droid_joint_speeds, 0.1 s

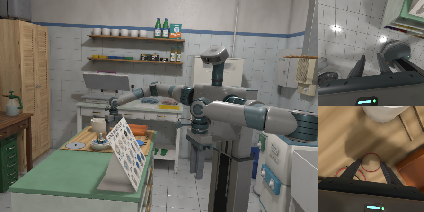R joints 93 91 -112 84 -88 71 68, 409 -739 20, 0 0 -100, -97 -26 0, 81. L joints 108 75 -100 128 -82 93 -136, 437 393 200, 0 0 -100, -17 -99 0, 44. Torso joints 734. Base. Camera 1033 1199 640, -45 -87 -18, -89 45 5

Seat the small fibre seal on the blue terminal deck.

[0.11, 0.07, 0.13, 0.07, -0.06, 0.23, 0.01, 0.45, 0.00, 0.00, 0.00, 0.00, 0.00, 0.00, 0.00, 0.65, 0.000, 0.000, 0.000, 0.00]
